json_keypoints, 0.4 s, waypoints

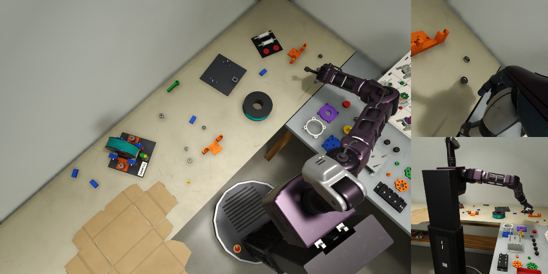R 414 -557 98, 0 0 -100, 35 -94 0, 32, tips 13 9 105, 12 70 105, 5 37 62, -8 34 56, -18 33 50. Base. Camera 147 254 1305, 25 -15 -96, -55 -84 -1
{"arm": {"points": [413.4, -557.3, 217.9, 404.7, -532.9, 97.9, 422.7, -581.6, 97.9], "thumb": [12.7, 8.8, 104.7], "index": [12.4, 69.9, 105.4], "middle": [5.3, 36.8, 62.4], "ring": [-8.4, 33.9, 55.9], "little": [-18.3, 32.8, 50.4]}, "base": [0.0, 0.0, 0.000]}

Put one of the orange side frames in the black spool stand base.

{"arm": {"points": [418.4, -556.2, 216.1, 409.4, -531.8, 96.1, 427.5, -580.6, 96.2], "thumb": [12.8, 8.7, 104.7], "index": [13.1, 69.5, 105.4], "middle": [5.3, 36.8, 61.7], "ring": [-8.5, 33.9, 56.0], "little": [-18.1, 32.8, 50.5]}, "base": [87.7, 9.3, -0.026]}
